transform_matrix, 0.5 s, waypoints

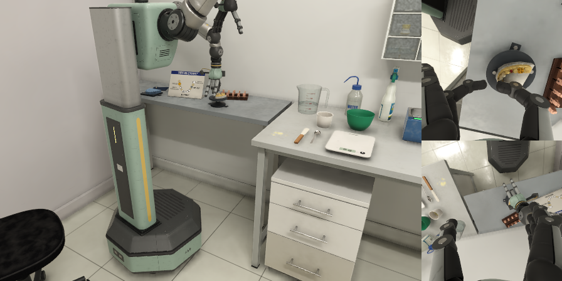R 384 -234 1227, 0 -1 -100, 0 100 -1, 126, tips 0 -75 145, 23 74 147, 0 74 147, -23 74 147. L 438 -103 874, -5 -2 -100, 93 37 -5, 14, tips 0 17 128, 23 -101 131, 0 -16 131, -23 -98 133. Base. Camera -855 -1210 1350, 68 61 -41, 66 -75 -1
right matrix: -1.000 0.000 0.004 0.384 0.000 1.000 -0.008 -0.234 -0.004 -0.008 -1.000 1.227; gripper: 0.126; thumb: 0.000 -0.075 0.145; index: 0.023 0.074 0.147; middle: 0.000 0.074 0.147; ring: -0.023 0.074 0.147
left matrix: -0.370 0.928 -0.047 0.438 0.929 0.370 -0.015 -0.103 0.003 -0.049 -0.999 0.874; gripper: 0.014; thumb: 0.000 0.017 0.128; index: 0.023 -0.101 0.131; middle: 0.000 -0.016 0.131; ring: -0.023 -0.098 0.133
base: 0.000 0.000 0.000

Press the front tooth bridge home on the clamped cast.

right matrix: -1.000 0.000 0.004 0.384 0.000 1.000 -0.009 -0.234 -0.004 -0.009 -1.000 1.227
left matrix: -0.369 0.928 -0.050 0.437 0.929 0.369 -0.015 -0.103 0.005 -0.052 -0.999 0.865; gripper: 0.016; thumb: 0.000 0.018 0.131; index: 0.023 -0.103 0.129; middle: 0.000 -0.015 0.131; ring: -0.023 -0.103 0.129
